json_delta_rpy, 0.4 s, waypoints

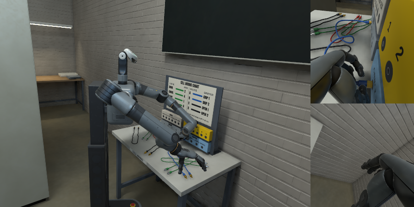R 423 -467 226, 25 -10 -96, 97 3 25, 96, tips 17 -13 122, 29 106 123, 6 107 125, -18 107 121. L 585 219 50, 49 36 -79, 76 -62 20, 8, tips 17 -29 107, 25 -63 108, 6 -44 75, -13 -41 69. Base. Camera 112 -1295 807, 12 95 -27, 99 -11 6

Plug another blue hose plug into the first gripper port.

{"right": {"position": {"x": 0.7, "y": -0.8, "z": -0.5}, "thumb": {"thumb_x": 0.0, "thumb_y": 0.1, "thumb_z": 0.0}, "index": {"index_x": 0.0, "index_y": -0.1, "index_z": 0.0}, "middle": {"middle_x": 0.0, "middle_y": -0.1, "middle_z": 0.0}, "ring": {"ring_x": 0.0, "ring_y": -0.1, "ring_z": 0.0}}, "left": {"position": {"x": -22.1, "y": -17.7, "z": 40.0}, "rotation": {"roll": 0.1, "pitch": -0.1, "yaw": 0.0}, "grip": 0.09, "thumb": {"thumb_x": 0.7, "thumb_y": 0.7, "thumb_z": 0.4}, "index": {"index_x": 0.1, "index_y": -1.2, "index_z": 0.7}, "middle": {"middle_x": 0.0, "middle_y": 0.3, "middle_z": -0.3}, "ring": {"ring_x": 0.0, "ring_y": -0.1, "ring_z": -1.7}}, "base": {"forward": 0.1, "left": 0.0, "turn_left": 0.0}}
